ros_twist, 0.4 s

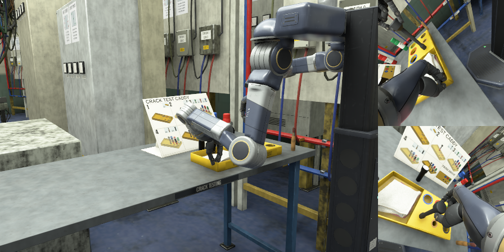R 360 14 186, 6 -3 -100, 99 -9 6, 16, tips 16 29 123, 15 74 125, 6 45 63, -11 43 56, -22 42 51. L 341 227 38, -1 0 -100, 0 100 0, 0, tips 15 -40 123, 24 -53 126, 7 -53 125, -10 -43 56, -22 -42 51. Base. Camera -556 981 420, 80 -57 -20, -58 -81 -2

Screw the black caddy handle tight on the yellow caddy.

right_twist: {linear: {x: 0.002, y: 0.000, z: 0.001}, angular: {x: 0.00, y: 0.00, z: 0.00}}
right_gripper: {position: 0.020}
right_thumb: {thumb_x: -0.003, thumb_y: -0.085, thumb_z: 0.031}
right_index: {index_x: -0.018, index_y: 0.116, index_z: 0.046}
right_middle: {middle_x: 0.000, middle_y: 0.000, middle_z: 0.000}
right_ring: {ring_x: 0.000, ring_y: 0.000, ring_z: 0.000}
right_little: {little_x: 0.000, little_y: 0.000, little_z: 0.000}
left_twist: {linear: {x: 0.000, y: 0.000, z: 0.000}, angular: {x: 0.00, y: 0.00, z: 0.00}}
left_gripper: {position: 0.000}
left_thumb: {thumb_x: 0.000, thumb_y: 0.000, thumb_z: 0.000}
left_index: {index_x: 0.000, index_y: 0.000, index_z: 0.000}
left_middle: {middle_x: 0.000, middle_y: 0.000, middle_z: 0.000}
left_ring: {ring_x: 0.000, ring_y: 0.000, ring_z: 0.000}
left_little: {little_x: 0.000, little_y: 0.000, little_z: 0.000}
cmd_vel: {linear: {x: 0.000, y: 0.000}, angular: {z: 0.000}}
